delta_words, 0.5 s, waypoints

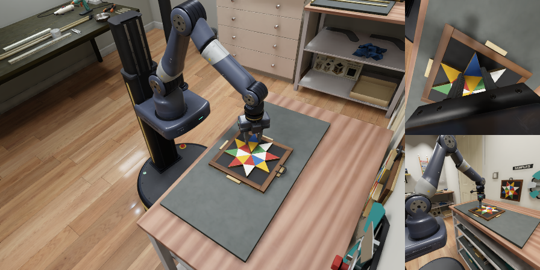R 121 787 769, 0 100 1, 99 0 14, 40. Base. Camera 845, -7 69 72, 99 10 0

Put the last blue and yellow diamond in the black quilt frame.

R left 1 down 9 near 1 cw 1 close 9 B500499500
